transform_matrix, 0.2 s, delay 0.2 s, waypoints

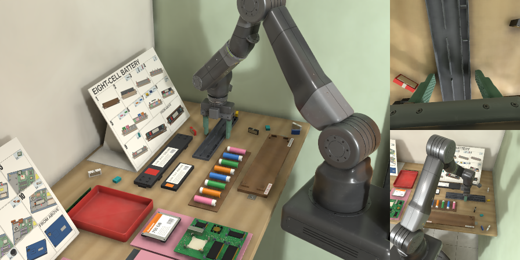R 578 -131 19, 0 0 -100, -96 -29 0, 73. Base. Camera -291 1043 842, 56 -67 -49, -77 -64 -1
matrix: 0.291 -0.957 -0.001 0.578 -0.957 -0.291 0.000 -0.131 0.000 0.001 -1.000 0.019; gripper: 0.073
base: 0.000 0.000 0.000

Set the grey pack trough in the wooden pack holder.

matrix: 0.291 -0.957 0.000 0.578 -0.957 -0.291 -0.001 -0.131 0.001 0.000 -1.000 0.016; gripper: 0.049
